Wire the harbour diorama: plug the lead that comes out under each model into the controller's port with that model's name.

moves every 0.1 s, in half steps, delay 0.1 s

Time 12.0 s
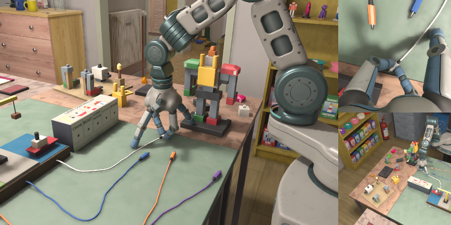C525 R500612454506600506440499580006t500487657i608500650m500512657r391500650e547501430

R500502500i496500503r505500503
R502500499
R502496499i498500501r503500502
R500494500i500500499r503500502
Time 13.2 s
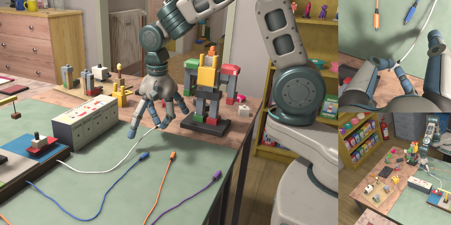C525 R496600452506600506433499574006t500488657i605500652m500513657r395500652e550498427

R441442468499464498500
R441456468500464500500
R444470469500464500500
R448484471500464500500
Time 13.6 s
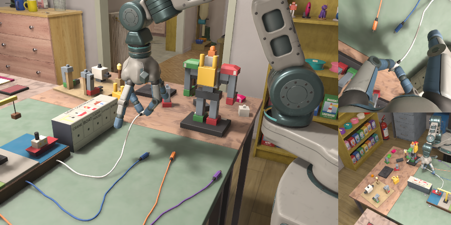C525 R483587445505600507416500554006t500488657i605500652m500513657r395500652e546499422

R449494472500464500500
R450498474500464500500
R450498474500464500500
R450500474501464502500
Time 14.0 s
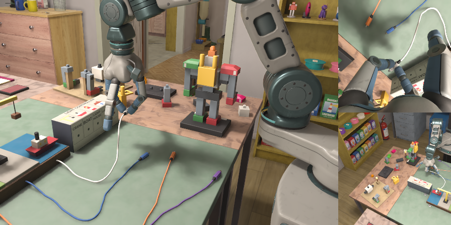C525 R472585439503600508405500530006t500488657i605500652m500513657r395500652e538501419

R449500472501464502500
R452500473500464500500
R452500473500464500500
R450500474501466502500
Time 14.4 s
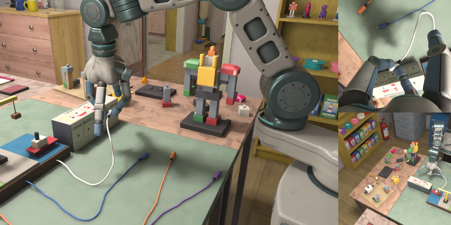C525 R462585433501600508400500503006t500488657i605500652m500513657r395500652e530505416

R449500472501464502500
R447502473500464500500
R443504481500468500500
R439508494500476500500
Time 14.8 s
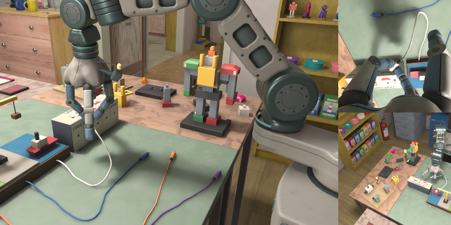C525 R451585427498600508403500477006t500488657i605500652m500513657r395500652e522510412

R442510509501486502500
R454512515
R470514513
R485512506500500500500
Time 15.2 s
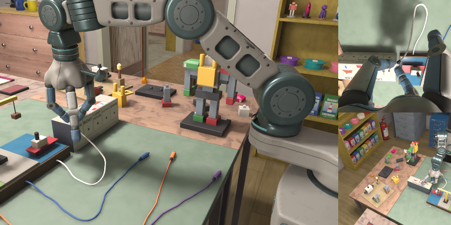C525 R439587428497600508406500465006t500488657i605500652m500513657r395500652e511519409

hold
hold
hold
R500504503t500502499i501500499m500494497r499500499
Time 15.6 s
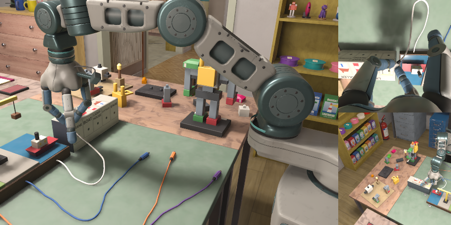C525 R437589429497600508406500465006t500488657i605500652m500513657r395500652e508521409

R500508503i503500498m500495498r497500498
R501508502t500501500i506500497m500496498r495500496
R501506502i507500496r493500496
R500508500i507500496m500497499r493500495
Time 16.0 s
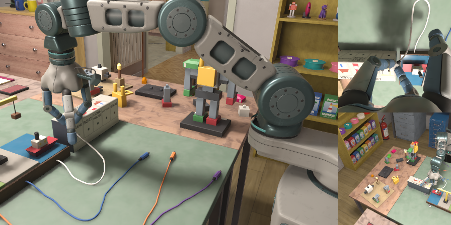C525 R437589429497600508406500465007t500487657i608500651m500513657r393500651e509521409

R500510500i506500495m500498499r494500496
R499510498500498500500i507500494r495500496
Ri507500495r494500495
R500510500t500501500m500499500r494500495
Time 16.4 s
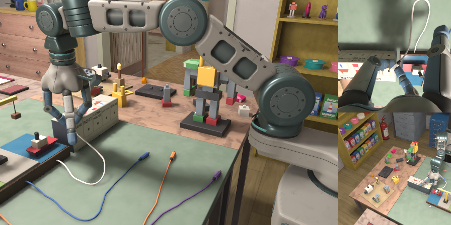C525 R437590429497600508406500465007t500487657i616500645m500512657r385500646e509521409

R503510500i503500497
hold
R500510500
hold
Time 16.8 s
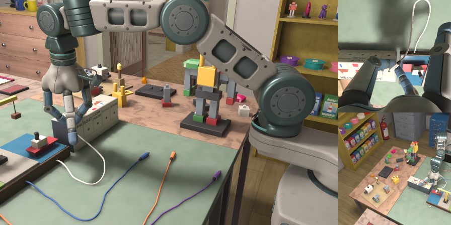C525 R437590429496600508406499465007t500487657i621500641m500513657r379500641e509521410

Rr499500499
hold
Ri501500499
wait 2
R498512501
R497512500
hold
R500512500
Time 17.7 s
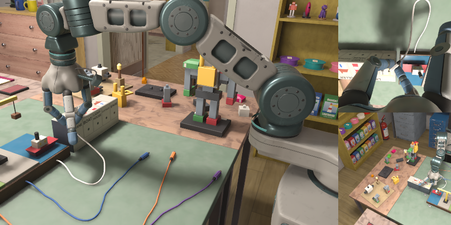C525 R437590429496600508406500465007t500487657i622500640m500513657r379500641e509521410

R503512500
hold
R500512500
hold
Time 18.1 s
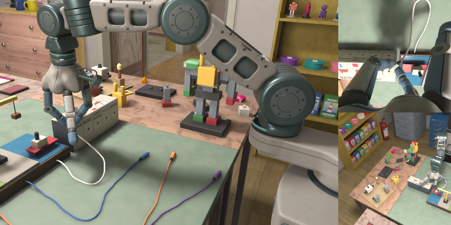C525 R437590429496600509406499465007t500487657i622500640m500513657r379500641e510521410

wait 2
R498514501
R497514500
hold
R500514500
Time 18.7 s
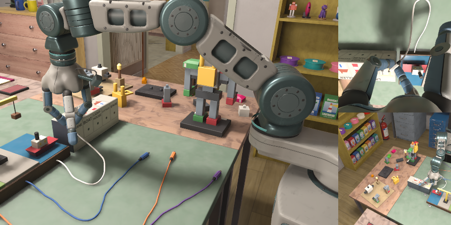C525 R437590429496600508406500465007t500487657i622500640m500513657r379500641e509521410

R503512500
R501512502
R500514500
hold
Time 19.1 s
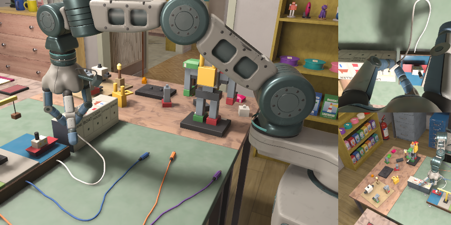C525 R437590429496600508406499465007t500487657i622500640m500513657r379500641e509521410

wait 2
R498514501
R497514500
hold
R500514500
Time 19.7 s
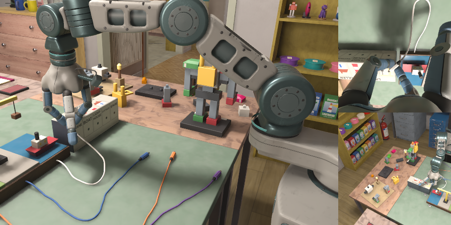C525 R437590429496600508406499465007t500487658i622500640m500513657r379500641e509521410

R503514500
R501514502
R500514500
hold
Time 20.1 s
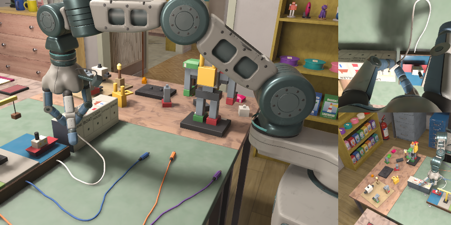C525 R437590429496600508406499465007t500487657i622500640m500513657r379500641e509521410

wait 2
R500516500
R497516500
hold
R500516500
R503514500
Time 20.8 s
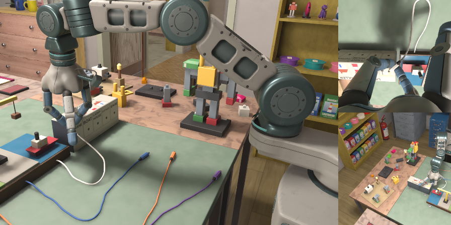C525 R437590429496600508406499465007t500486658i622500640m500512657r379500641e509521410

hold
R500516500
hold
hold
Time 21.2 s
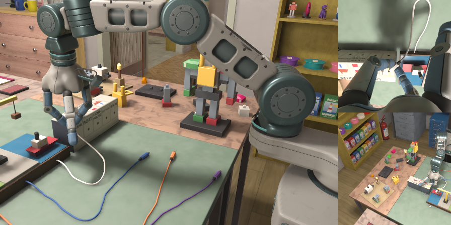C525 R437590429496600509406499465007t500487657i622500640m500513657r379500641e509521410

hold
R500516500
R498516501
R497516500
R500516500
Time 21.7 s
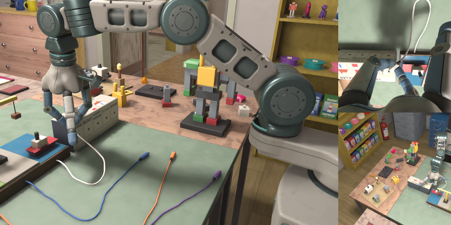C525 R437590429496600508406499465007t500487658i622500640m500513657r379500641e509521410

R503516500
hold
R501516502
hold
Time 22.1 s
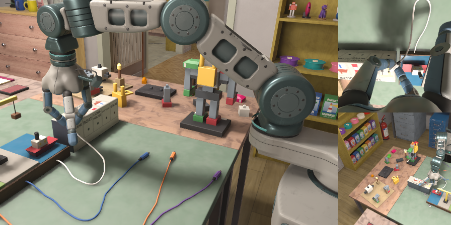C525 R437590429496600509406499465007t500486658i622500640m500513657r379500641e510521410

R500514500
hold
hold
R501510502t500504498i499500501m500497499r501500500
